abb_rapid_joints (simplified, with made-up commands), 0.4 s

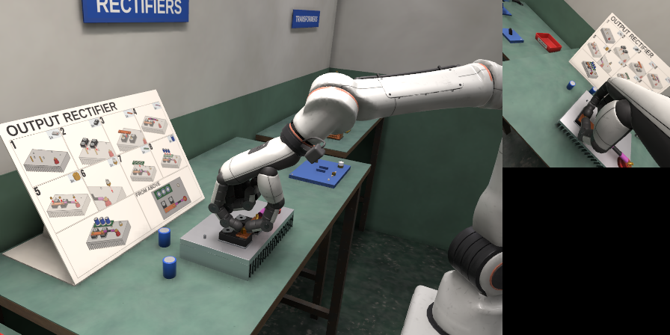R joints -41 -8 106 -34 57 17, 488 323 73, 0 0 -100, 96 29 1, 0, tips 24 53 155, 26 79 157, 10 62 91, -14 59 81, -31 59 73. Torso joints 256. Base. Camera 155 950 476, 43 -83 -36, -87 -48 6
MoveAbsJ [-40.8,-7.9,106.0,-34.3,56.8,17.5], v10, fine, tool0;
g_MoveTo 0.0;
Set_thumb [24.0,53.4,154.7];
Set_index [25.9,78.7,157.4];
Set_middle [9.5,61.8,90.9];
Set_ring [-13.8,58.7,81.2];
Set_little [-30.9,58.8,73.2];
Set_torso [256.3];
Set_base [0.0,0.0,0.0];

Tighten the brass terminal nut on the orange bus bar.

MoveAbsJ [-49.3,-0.2,98.1,-59.6,82.4,51.9], v300, fine, tool0;
Set_thumb [25.1,60.3,151.4];
Set_index [27.2,70.8,153.7];
Set_middle [9.5,64.1,89.2];
Set_ring [-14.8,61.1,78.8];
Set_little [-30.4,58.9,72.6];
